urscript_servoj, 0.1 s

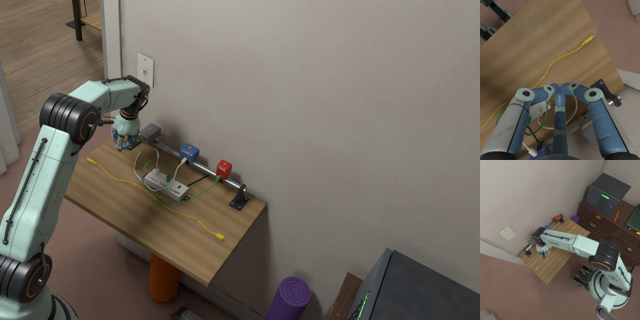R joints -14 29 78 10 66 -14, 524 179 148, -7 18 -98, 92 40 1, 1, tips 0 -9 146, 8 4 145, -7 4 146. Torso joints 270. Base. Camera -295 -591 1150, 69 27 -67, 49 -85 16
servoj([-0.2419, 0.5101, 1.3693, 0.1743, 1.1571, -0.2428])
rq_move(252)
set_thumb([0.000, -0.009, 0.146])
set_index([0.008, 0.004, 0.145])
set_middle([-0.007, 0.004, 0.146])
set_torso([0.270])
set_base([0.000, 0.000, 0.0000])

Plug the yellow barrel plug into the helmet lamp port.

servoj([-0.3779, 0.5458, 1.3386, 0.0114, 1.1373, 0.2381])
rq_move(248)
set_thumb([0.000, -0.010, 0.147])
set_index([0.009, 0.005, 0.147])
set_middle([-0.009, 0.005, 0.146])
